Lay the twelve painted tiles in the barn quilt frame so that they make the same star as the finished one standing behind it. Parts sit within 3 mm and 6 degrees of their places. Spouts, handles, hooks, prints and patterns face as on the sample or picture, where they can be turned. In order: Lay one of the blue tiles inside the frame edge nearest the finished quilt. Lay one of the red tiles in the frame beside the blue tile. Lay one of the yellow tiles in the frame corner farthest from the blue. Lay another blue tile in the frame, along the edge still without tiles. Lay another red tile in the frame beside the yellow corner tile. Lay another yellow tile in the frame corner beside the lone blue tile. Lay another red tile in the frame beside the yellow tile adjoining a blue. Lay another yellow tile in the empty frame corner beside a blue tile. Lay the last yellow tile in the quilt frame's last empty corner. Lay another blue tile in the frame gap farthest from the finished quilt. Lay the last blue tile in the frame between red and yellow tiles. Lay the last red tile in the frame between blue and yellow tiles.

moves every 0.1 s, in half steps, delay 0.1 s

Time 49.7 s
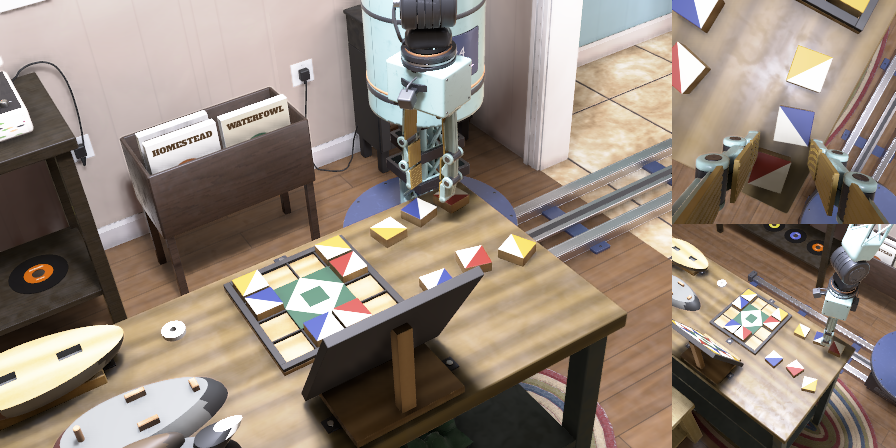C538 R526719560499600499429500570060e528522597

R541516526503524497500
R526512515502514498500
R510506508
hold
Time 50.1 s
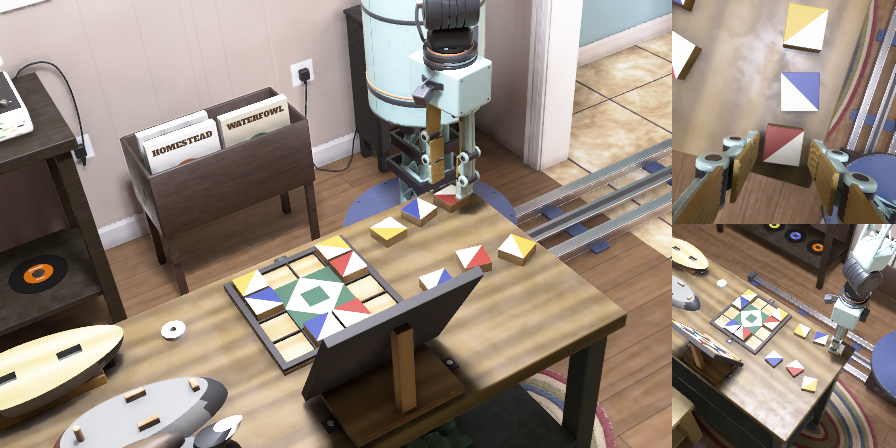C538 R532722564499600500438500579060e533523596

hold
hold
R500512498
R500524498
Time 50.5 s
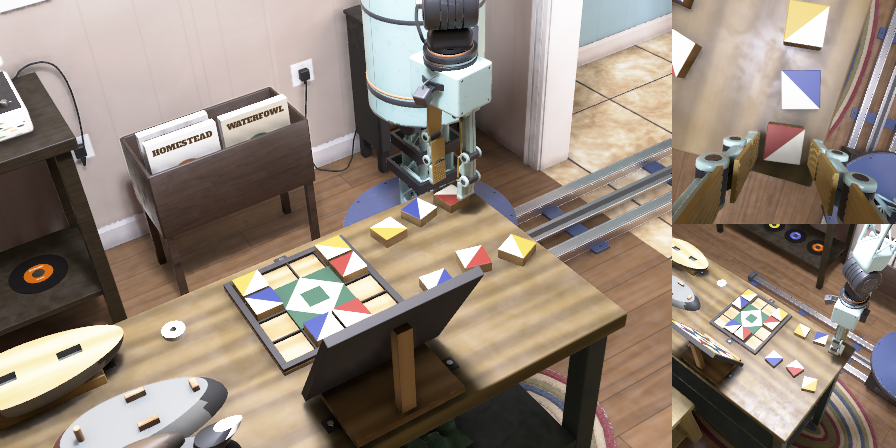C538 R532722564500600500438500578060e533524595

R500530498
R500524502500500500483
R500514502
R500508500
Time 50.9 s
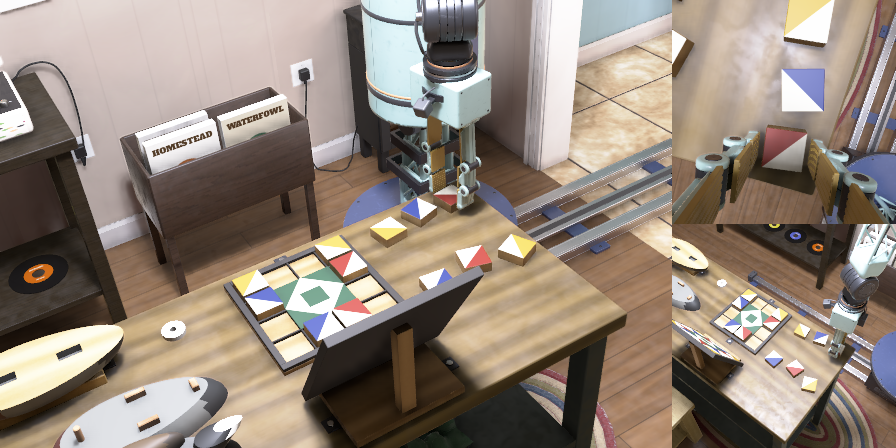C538 R532728564500600500438500578055e532528592

hold
hold
hold
hold
R500484500500500500494
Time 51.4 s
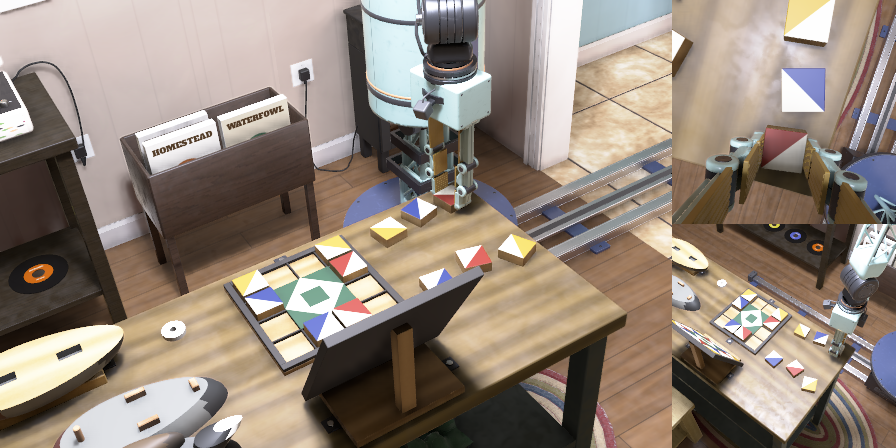C538 R532728564500600500438500578047e532528591

R500466500
R495450497
R486450493500502500500
R471458482
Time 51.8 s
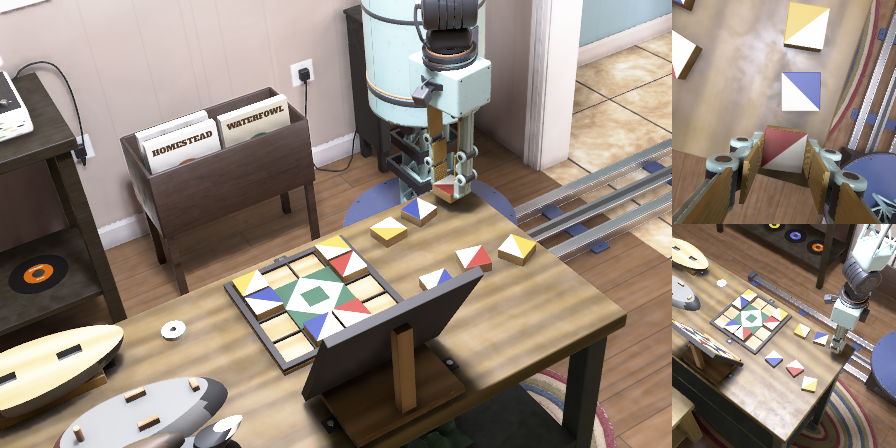C538 R531719563500600499438500579046e532521598

R457468475502504500500
R440482462502506500500
R426490453
R414498446498504500500
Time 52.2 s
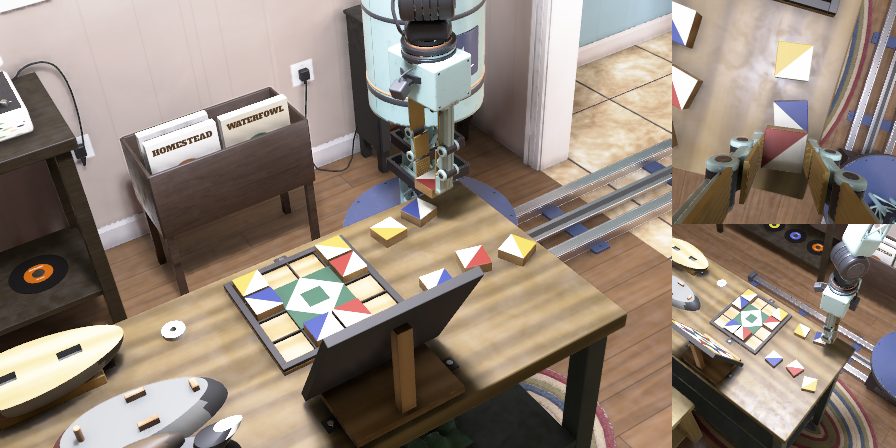C538 R519714556501600501441500580046e523520600

R409500443498504502500
R405502442497504503500
R405502442497506505500
R405500442
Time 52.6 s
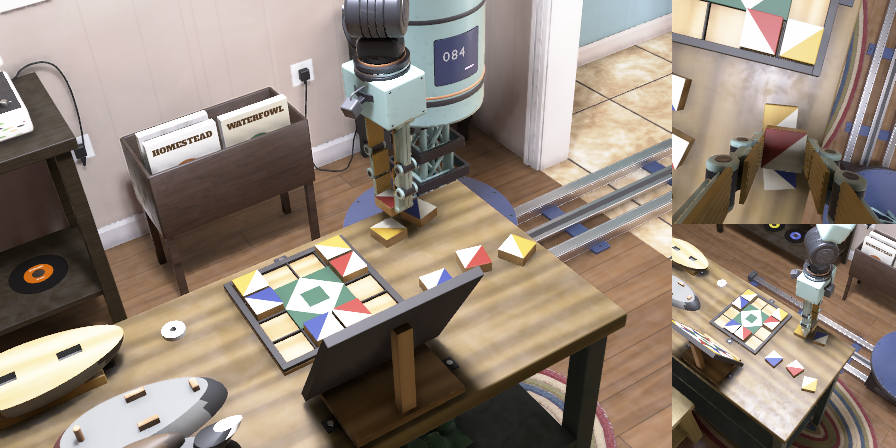C538 R500714544502600501443500582046e510525597

R405500442497504505500
R405502442497504503500
R405502442497506503500
R407504441
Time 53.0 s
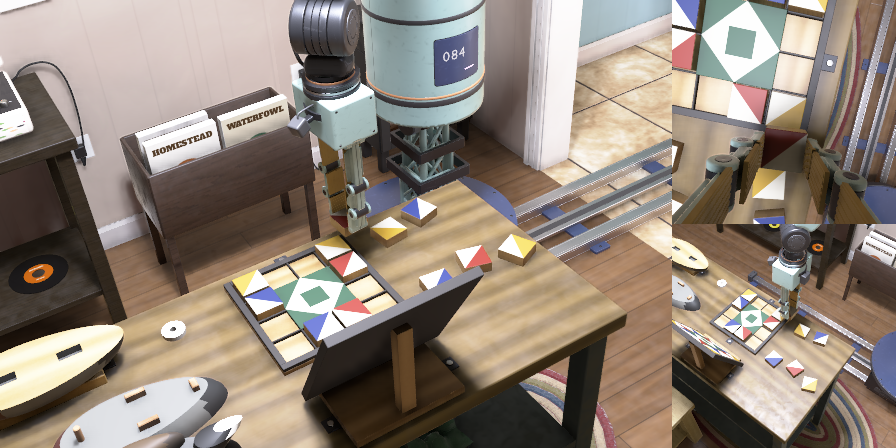C538 R480714532502600501446500584046e498531594

R407504441499504504500
R414508446499504504500
R423514452497506503500
R438518463
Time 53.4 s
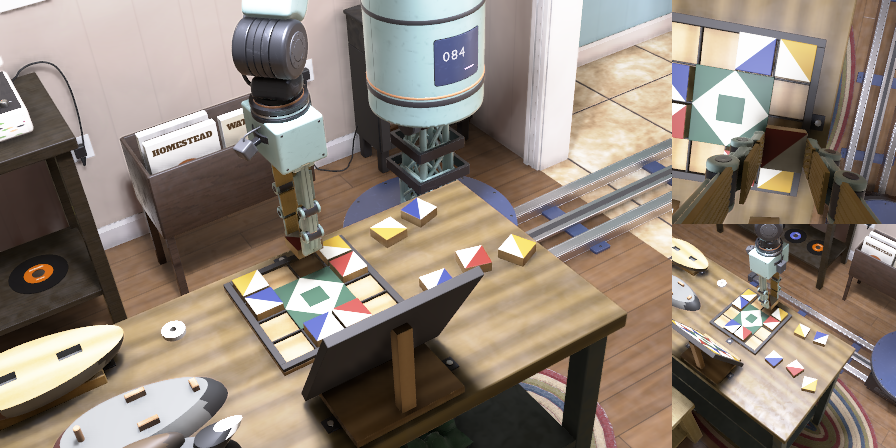C538 R460716520502600501449500586046e488540590

R452518470497504503500
R469516480
R483514489
R493508495
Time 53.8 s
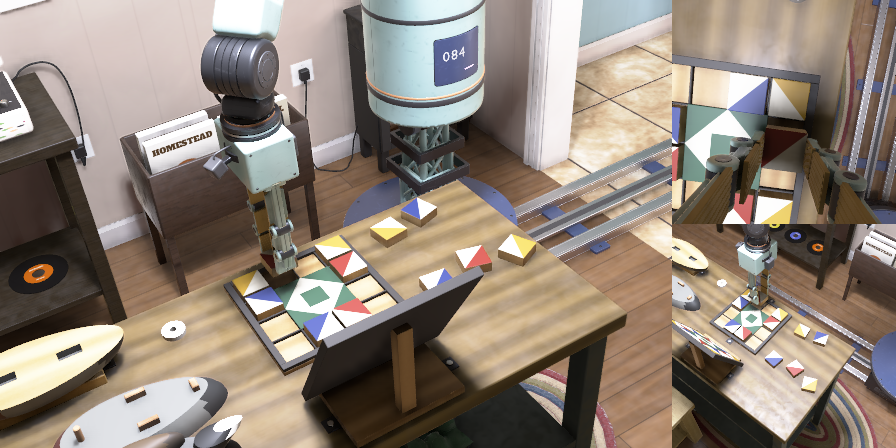C538 R454719516501600501450500587046e483546588

hold
hold
hold
R502512500500502500500
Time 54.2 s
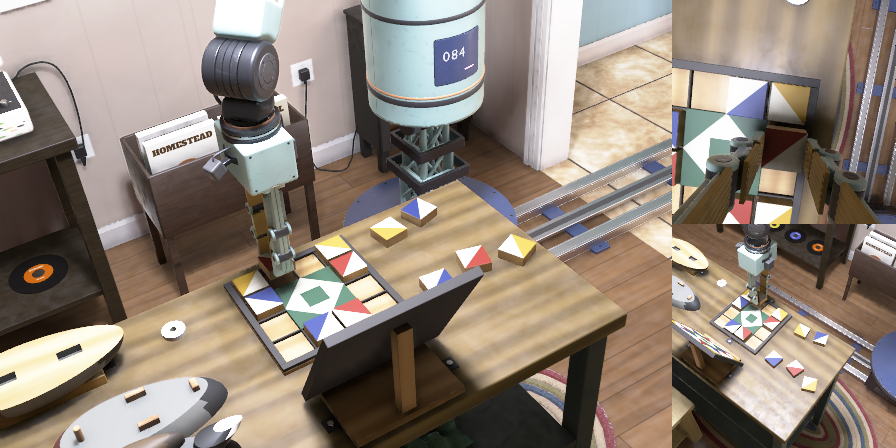C538 R454719516500600500450500587046e483546588

R502522500
R502528500
R502524500
R500518498
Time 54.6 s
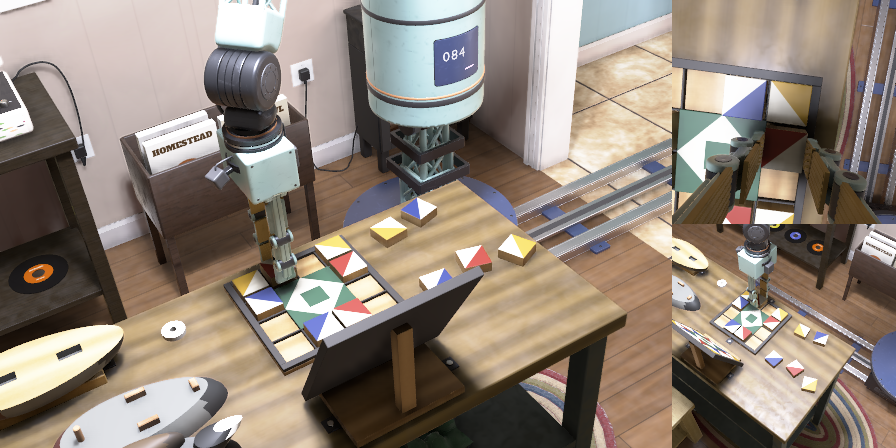C538 R454725516500600500451500587046e483549586

R500514500
hold
R500502500498500502500
hold
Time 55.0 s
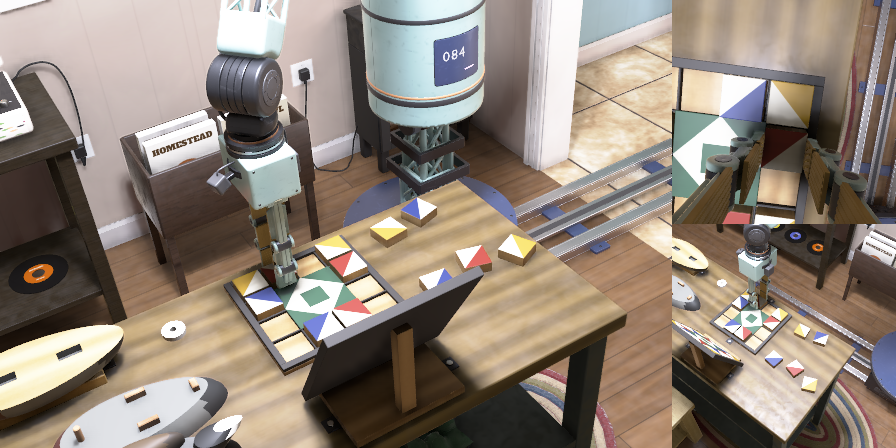C538 R454726516500600500451500587046e483550585

R500502500500500500500
hold
hold
R500502500500500500513
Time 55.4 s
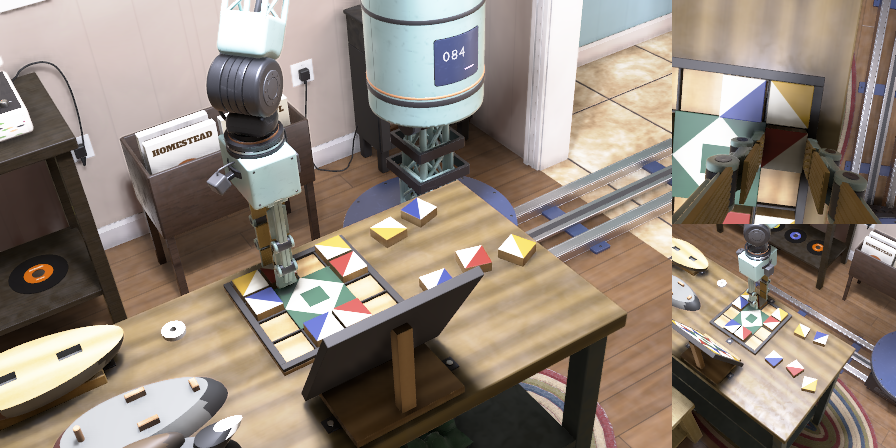C538 R454726516500600500451500587046e483550585

hold
hold
hold
hold
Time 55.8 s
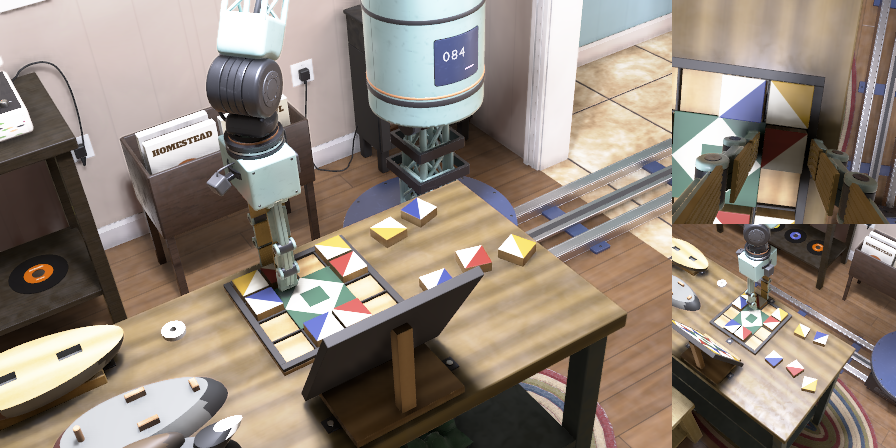C538 R454726516500600500451500587060e483550585

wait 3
R500488500
R502476500
R509466504500498500500
R519466510
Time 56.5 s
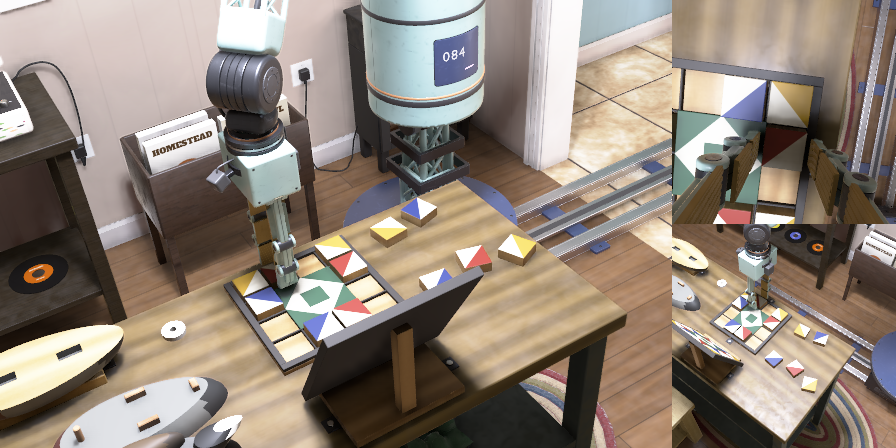C538 R455722516500600500451500587060e484547587

R538472522500496500500
R557480532500494500500
R577488542500494500500
R589492550502494500500
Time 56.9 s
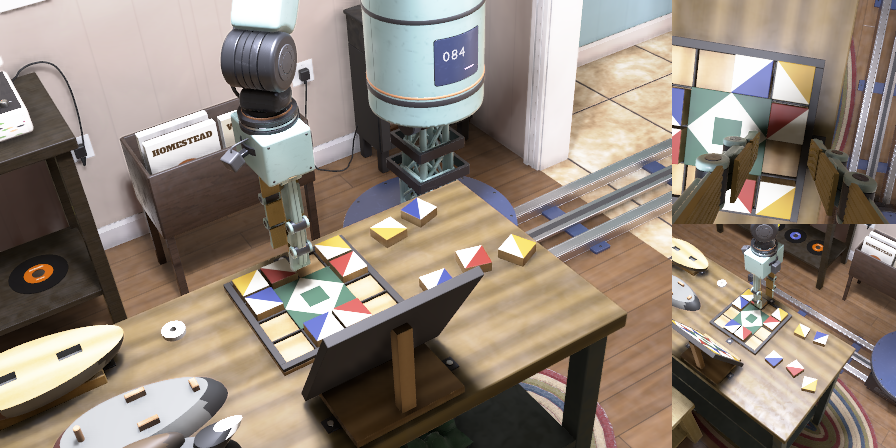C538 R466717522500600499448501585060e491539590

R596498552502494500500
R594504553504492499500
R594508553503492497500
R593512551503492497500
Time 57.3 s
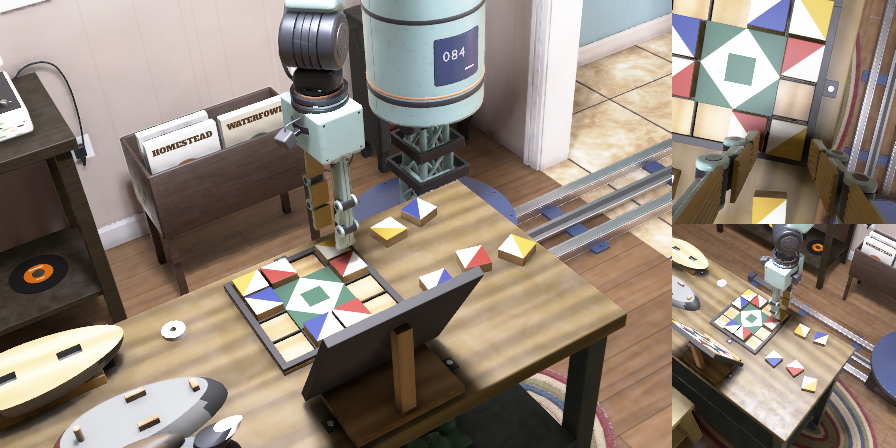C538 R483717532499600499444500583060e503532593

R582516545502494498500
R566518538502494498500
R543516527
R526512515503498497500
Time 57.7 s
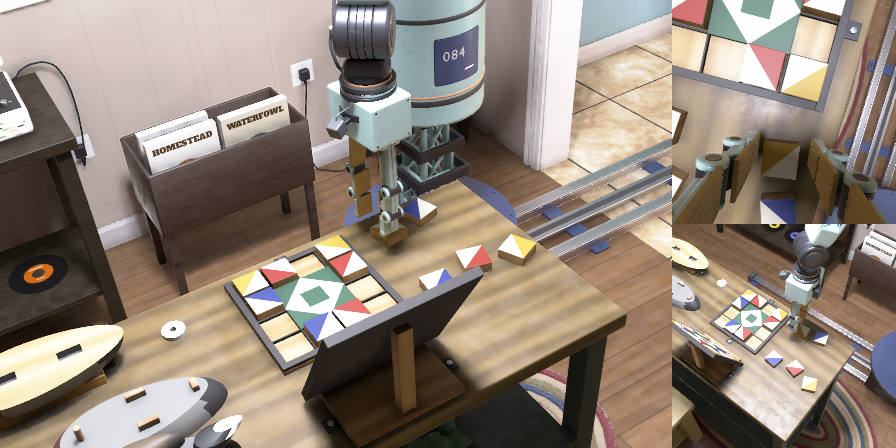C538 R499721541499600499440500580060e511530592

R512506506
R504504501
hold
hold
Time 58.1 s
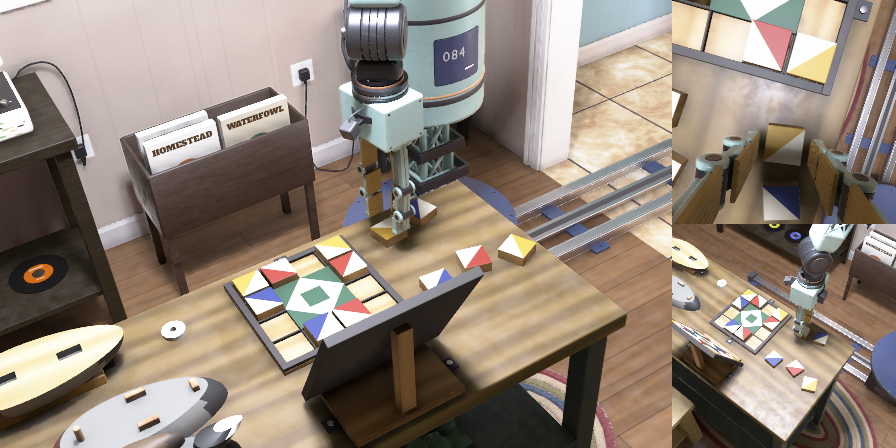C538 R502722542499600500440500580060e512530592

R500510500
R500522502
R500528502
R500524500500498500483
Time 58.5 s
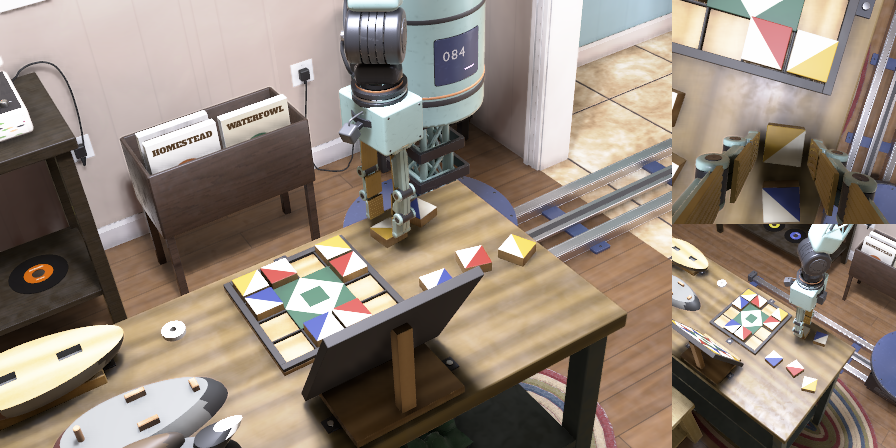C538 R502725542500600500440500580060e511533589

R500516500
R500508500
hold
hold
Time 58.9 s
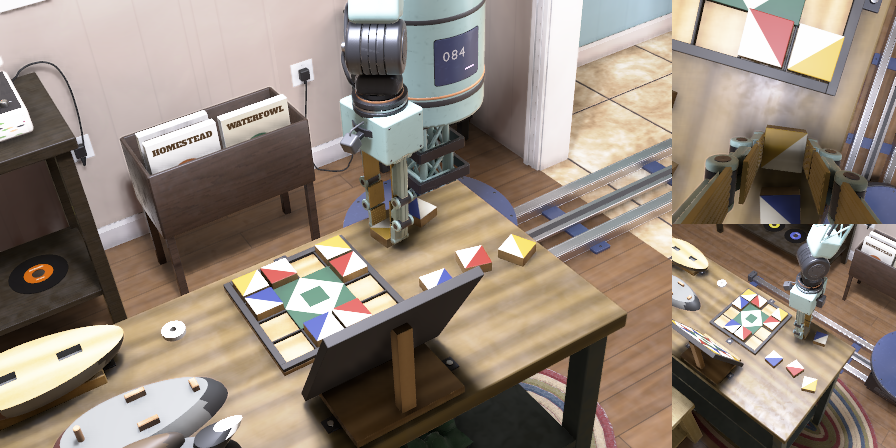C538 R502728543500600500439500579047e511535588

R500500500
R500500500500500500494
hold
hold
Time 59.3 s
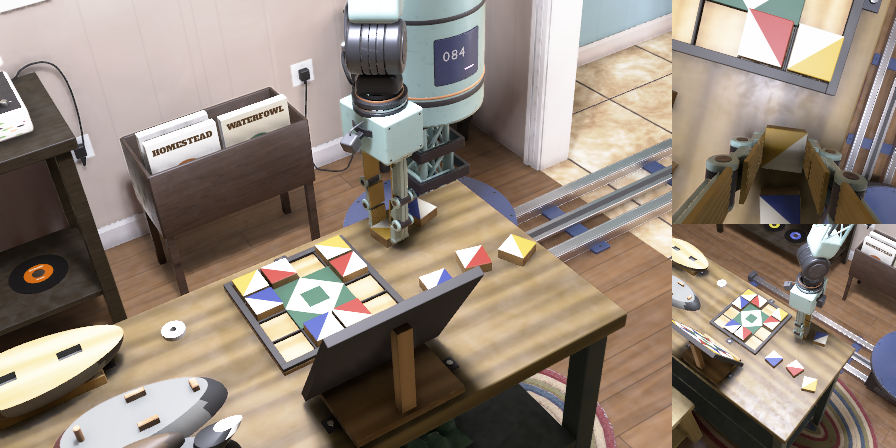C538 R502728543500600500439500579046e511535588

R500484500
R500466498
R497450495500502500500
R493450487
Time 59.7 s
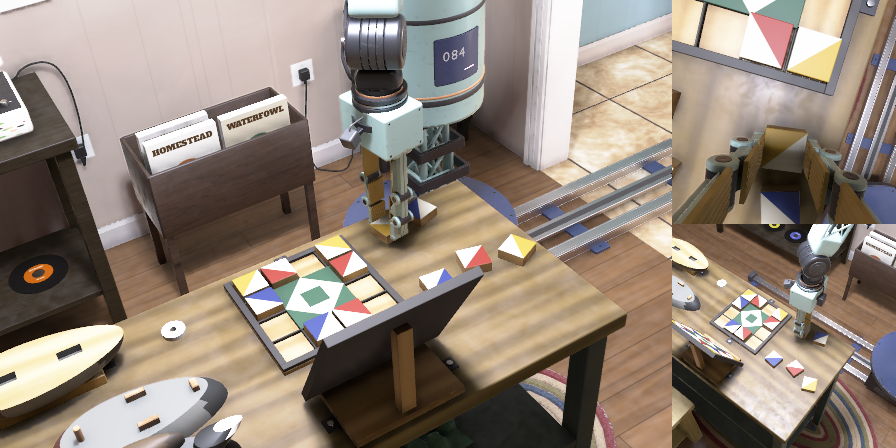C538 R502723542500600500439500579046e512530592

R484458473
R476470456500504500500
R466484438
R457490426500504500500
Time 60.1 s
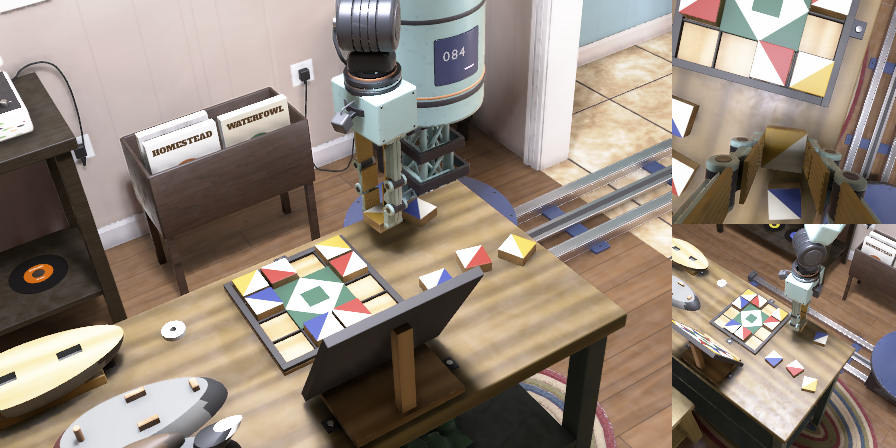C538 R498715536500600500441500581046e510529593

R450498415498504500500
R446500408498506500500
R446502406496506501500
R446502406
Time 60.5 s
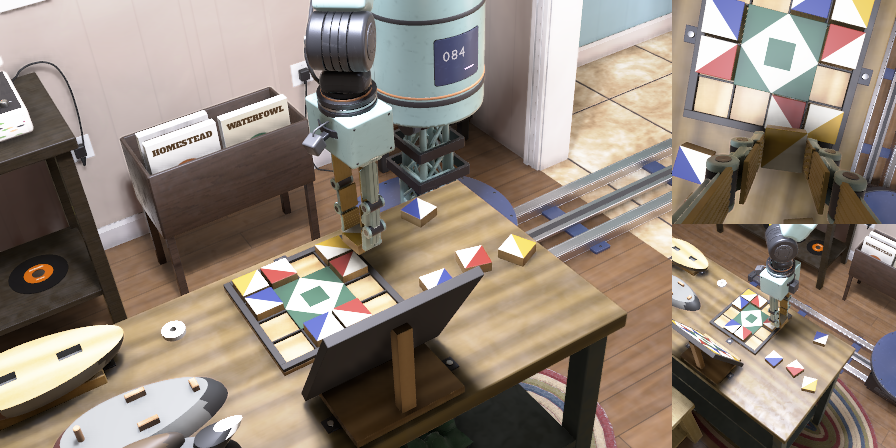C538 R487714518501600502444499583046e504539586

R444502408495504503500
R444500406495504503500
R443502404494504501500
R446506406494504501500
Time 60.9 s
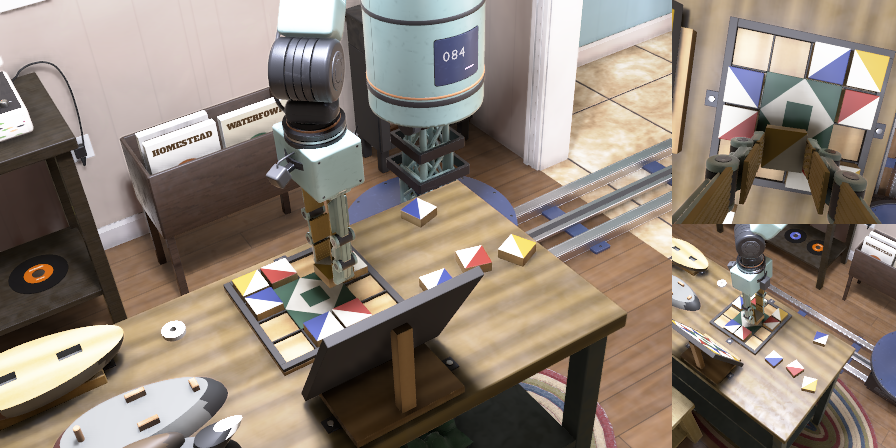C538 R476714498501600502446499584046e498551579

R450512413494506501500
R456516424
R464518439497504503500
R472518451497504503500
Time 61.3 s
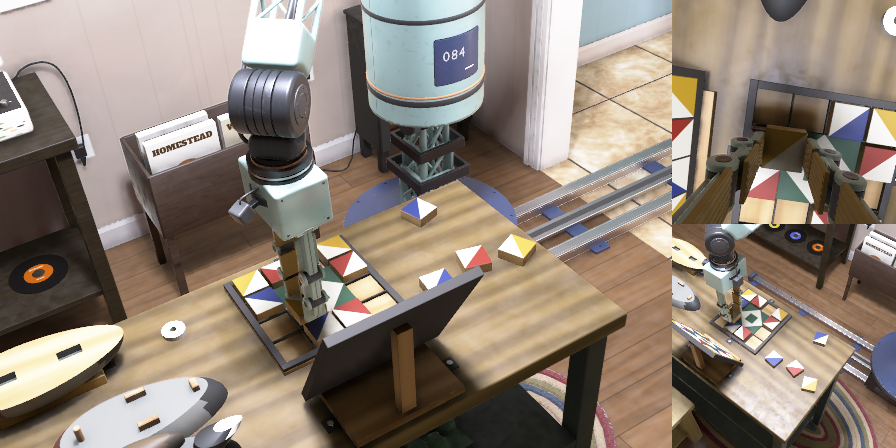C538 R465716480501600502449499586046e493566572

R482518467
R490514482
R496506493
hold
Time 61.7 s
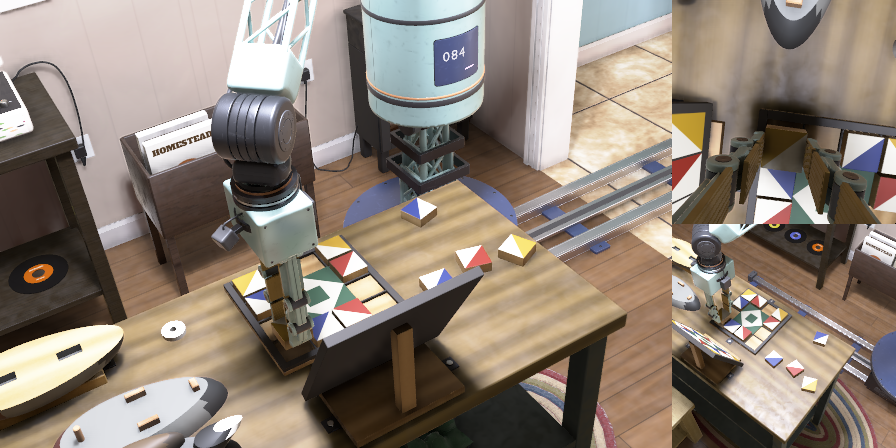C538 R462719475500600501450499587046e491571570

R500500500498502500500
hold
R500500500500500500500
R502502500
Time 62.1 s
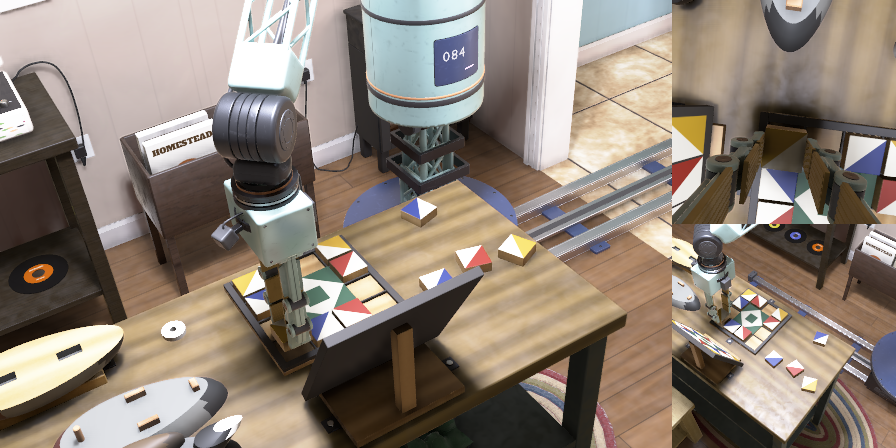C538 R462719475500600500451500587046e491571570

R502512500
R500522500
R500528500
R500524500
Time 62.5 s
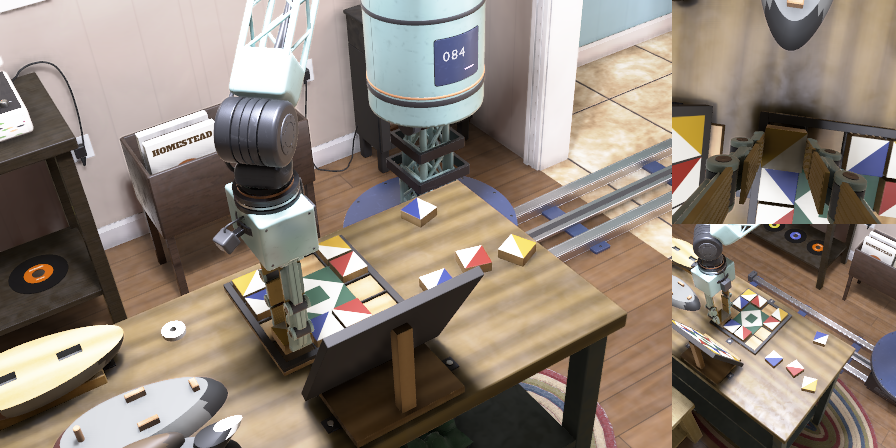C538 R462722475500600500451500587046e491573569

R500518500
R500512500
hold
hold
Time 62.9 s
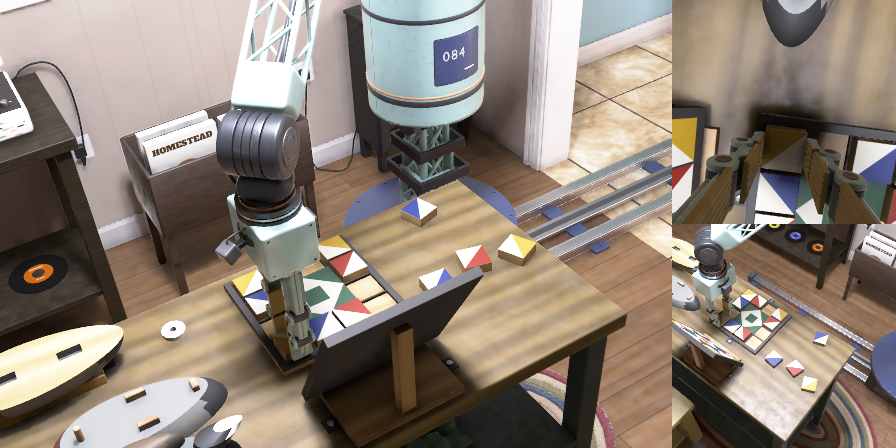C538 R463726475500600500451500587046e491575568

R500502500500500500513
hold
hold
hold
hold
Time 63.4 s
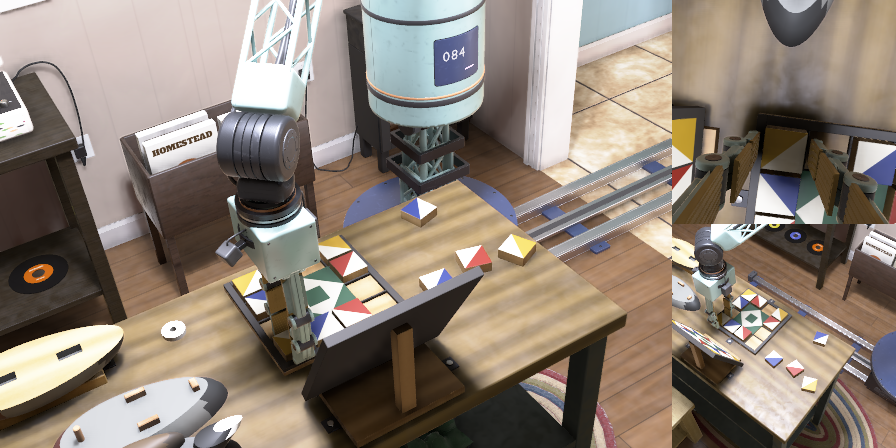C538 R463726475500600500451500587060e491575568

hold
R500488500
R502476502
R510466506500498500500
R521466512500496500500
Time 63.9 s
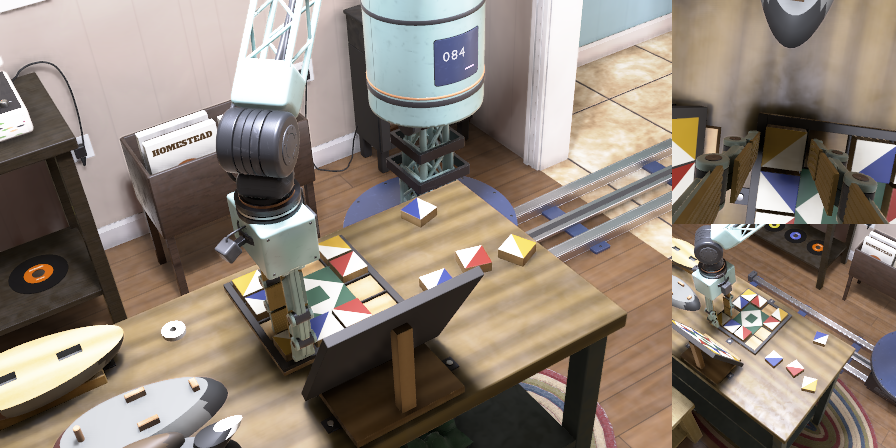C538 R463723475500600500451500587060e492572569

R542472521500494500500
R560478531502490500500
R582486543502488500500
R593494551502488500500
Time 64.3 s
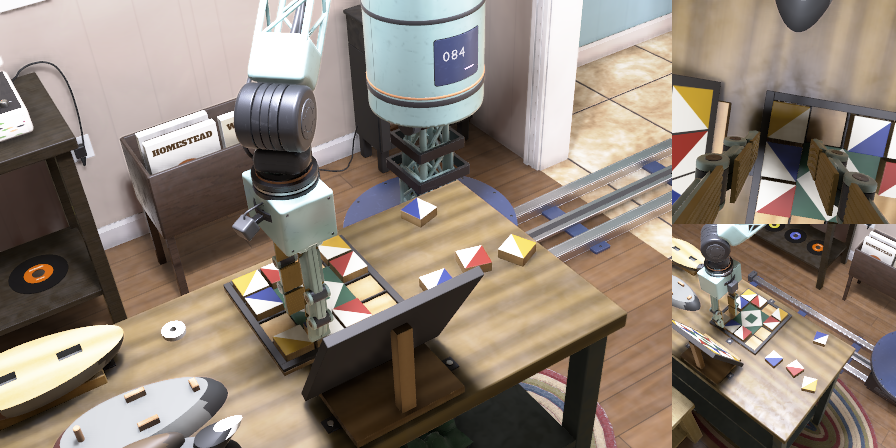C538 R473717480500600500446500584060e499561573

R603496555502488500500
R602498553502488500500
R600498553504488499500
R600500553503488497500
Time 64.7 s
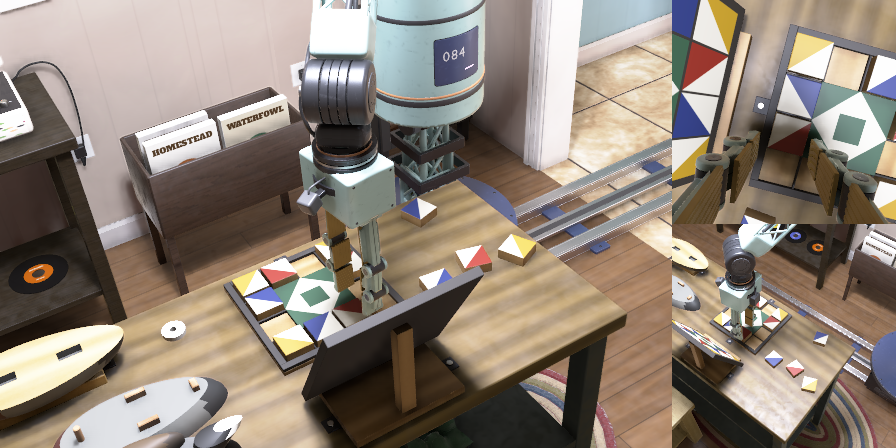C538 R494717491499600499439500579060e512550577

R600500553503488497500
R600500553503488497500
R602500553503488497500
R602502553503488497500
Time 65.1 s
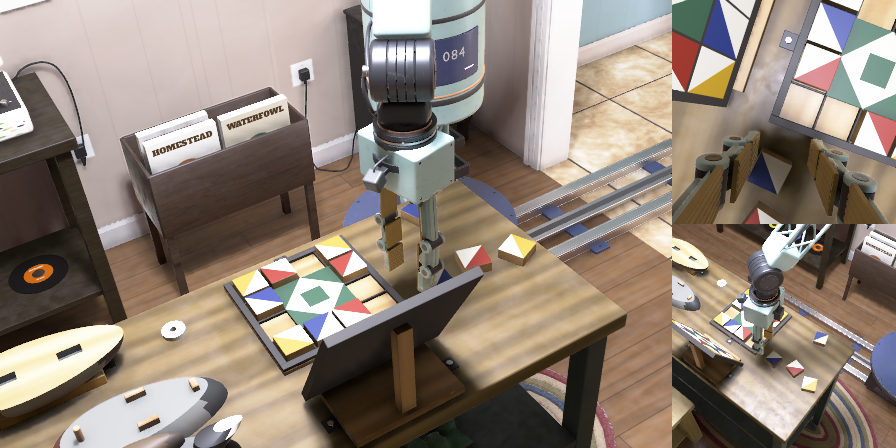C538 R515717503499600499432500573060e524542581

R600500553502488498500
R600504553502488498500
R600508553503488497500
R600512551503488497500
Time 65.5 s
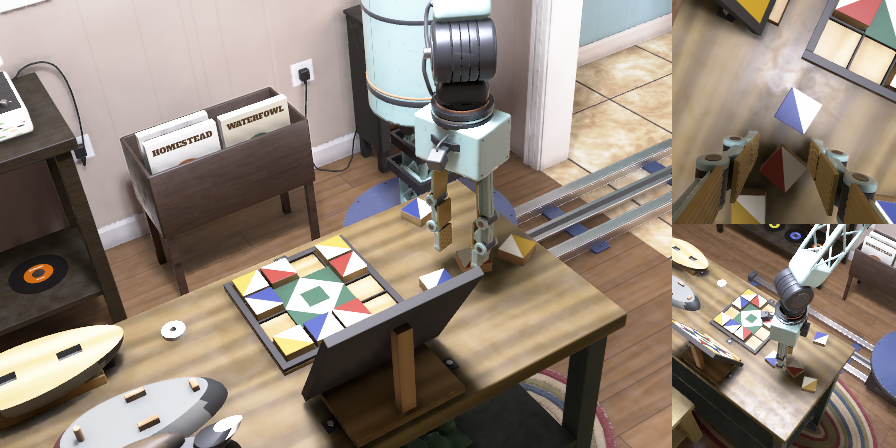C538 R539718515499600499425500566060e538536584

R588516546503488497500
R570518538502490498500
R547516524502492498500
R528512514
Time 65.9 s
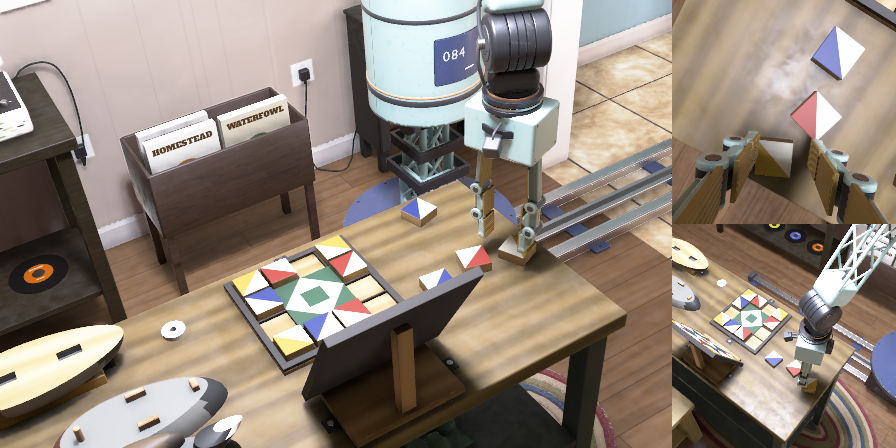C538 R553721523499600499421500561060e548536586

R514506507503498497500
hold
hold
hold
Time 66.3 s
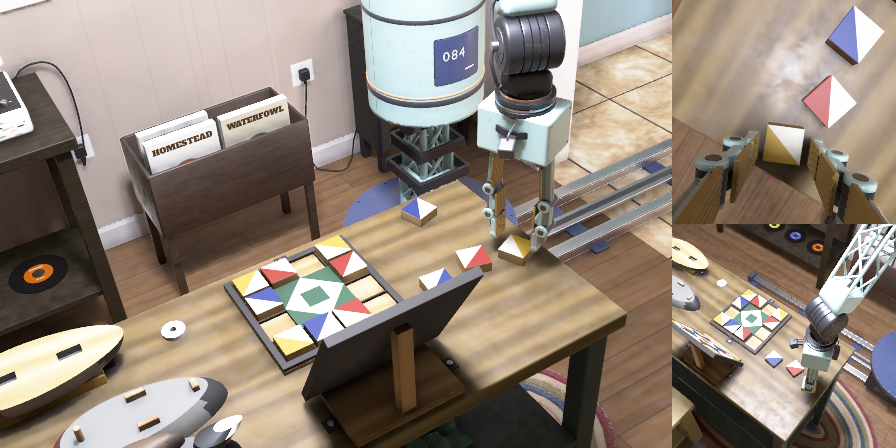C538 R556722524500600500420500560060e549536585

R500512500
R500524500
R500528500
R500524500500500500483
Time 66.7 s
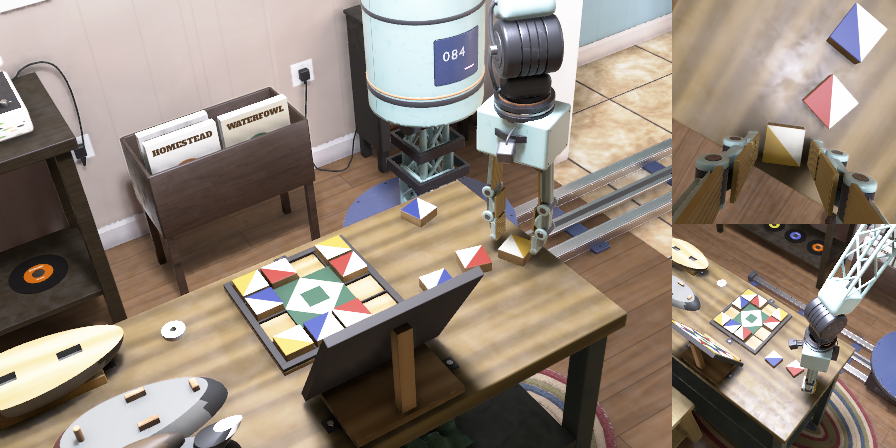C538 R556726524500600501420500560060e549539583

R500514500
R500508500
hold
hold
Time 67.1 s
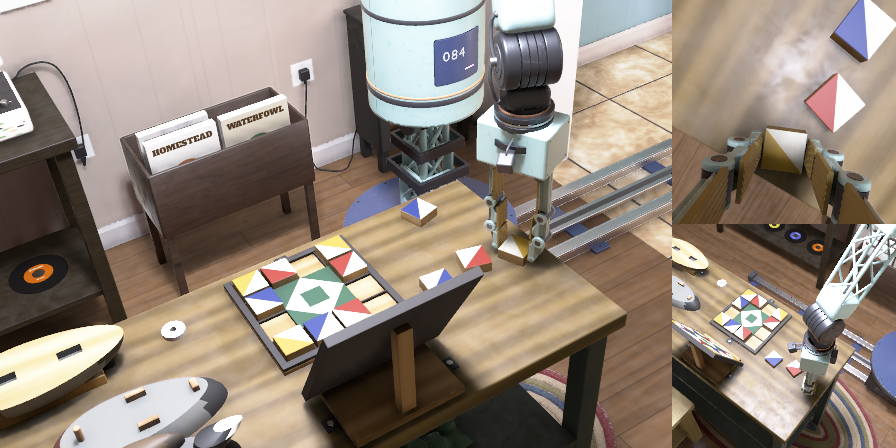C538 R556728524500600501420500560047e549541582

hold
R500500500498500500494
hold
R500500500500500500500
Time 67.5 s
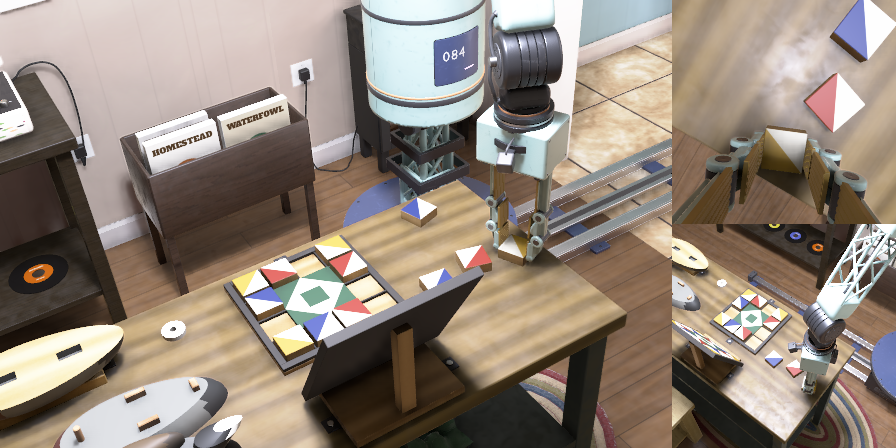C538 R556728524500600500420500560046e549540582

hold
hold
R500484500
R498466500
